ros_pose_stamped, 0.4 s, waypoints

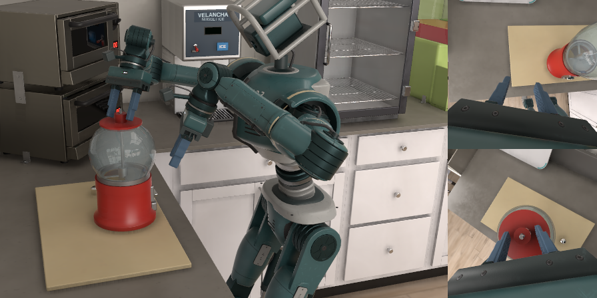R 482 4 1225, 32 32 -89, 70 -71 0, 52. L 396 258 1190, 41 -11 -91, -26 -97 0, 50. Base. Camera 692 1490 1672, -30 -89 -34, -95 31 2
right_pose: {position: {x: 0.4821, y: 0.0039, z: 1.2253}, orientation: {x: -0.900, y: -0.370, z: -0.214, w: 0.091}}
right_gripper: {position: 0.0515}
left_pose: {position: {x: 0.3965, y: 0.2579, z: 1.1897}, orientation: {x: 0.968, y: -0.129, z: 0.215, w: 0.028}}
left_gripper: {position: 0.0499}
base: {forward: 0.0000, left: 0.0000, turn_left: 0.000}

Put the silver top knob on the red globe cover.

right_pose: {position: {x: 0.4767, y: -0.0068, z: 1.2533}, orientation: {x: -0.901, y: -0.366, z: -0.214, w: 0.090}}
